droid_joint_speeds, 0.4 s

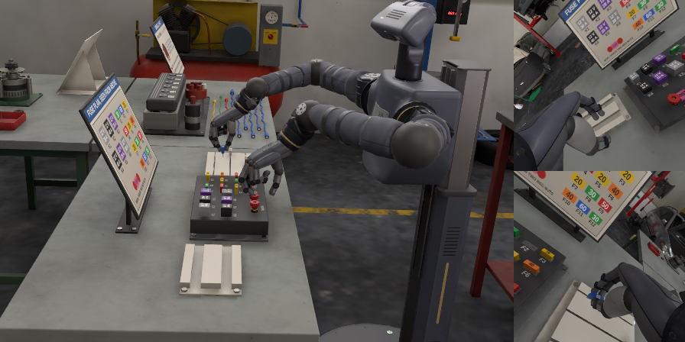R joints 88 73 -92 117 -122 63 -124, 528 -323 912, 0 0 -100, 100 -6 0, 4, tips 15 36 125, 24 55 126, 6 56 126, -9 40 58, -21 40 53. L joints 118 65 -111 132 68 -69 68, 466 224 983, 0 0 -100, -100 7 0, 36, tips 15 -21 124, 24 -72 126, 6 -72 125, -10 -41 66, -22 -39 59. Torso joints 629. Base. Camera 657 1616 1554, -12 -93 -35, -99 11 5

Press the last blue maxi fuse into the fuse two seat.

[-0.04, -0.65, 0.05, -0.10, -0.18, 0.33, 0.48, 1.00, 0.000, 0.000, 0.000, 0.000, 0.000, 0.000, 0.000, 0.000, 0.000, -0.002, 0.002, -0.003, -0.001, 0.003, -0.004, 0.00, 0.00, 0.00, 0.00, 0.00, 0.00, 0.00, 0.63, 0.000, 0.000, 0.000, 0.000, 0.000, 0.000, 0.000, 0.000, 0.000, 0.000, 0.000, 0.000, 0.000, 0.000, 0.000, 0.000, 0.000, 0.000, 0.000]
